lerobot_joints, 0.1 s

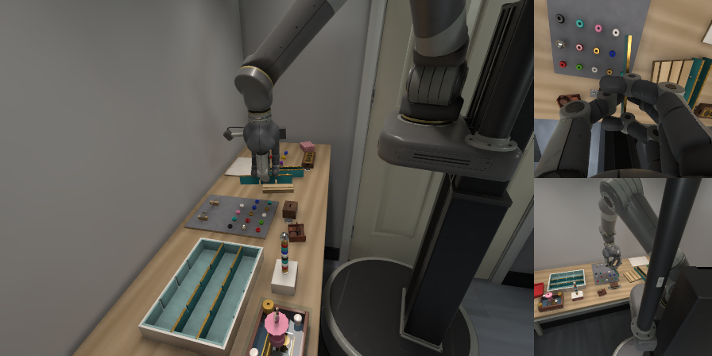R joints -77 37 -48 115 15 52 67, 451 260 126, 3 -13 -99, 38 -92 13, 0, tips 0 -9 175, 30 -18 148, 0 14 177, -30 -18 147. Torso joints 798. Camera 121 849 485, 42 -77 -48, -89 -46 -5
{"j1.pos": -77.2, "j2.pos": 37.3, "j3.pos": -48.3, "j4.pos": 115.3, "j5.pos": 15.2, "j6.pos": 51.9, "j7.pos": 66.7, "grip.pos": 0, "thumb_x.pos": 0.0, "thumb_y.pos": -8.6, "thumb_z.pos": 174.9, "index_x.pos": 30.3, "index_y.pos": -18.2, "index_z.pos": 147.8, "middle_x.pos": 0.0, "middle_y.pos": 13.8, "middle_z.pos": 176.8, "ring_x.pos": -30.3, "ring_y.pos": -18.4, "ring_z.pos": 147.3, "t1.pos": 798.2}

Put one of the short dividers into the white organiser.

{"j1.pos": -80.2, "j2.pos": 41.4, "j3.pos": -47.0, "j4.pos": 107.9, "j5.pos": 14.7, "j6.pos": 58.1, "j7.pos": 72.8, "grip.pos": 0, "thumb_x.pos": 0.0, "thumb_y.pos": -1.4, "thumb_z.pos": 171.4, "index_x.pos": 30.3, "index_y.pos": -18.0, "index_z.pos": 148.0, "middle_x.pos": 0.0, "middle_y.pos": 5.5, "middle_z.pos": 174.1, "ring_x.pos": -30.3, "ring_y.pos": -18.5, "ring_z.pos": 147.1, "t1.pos": 798.2}
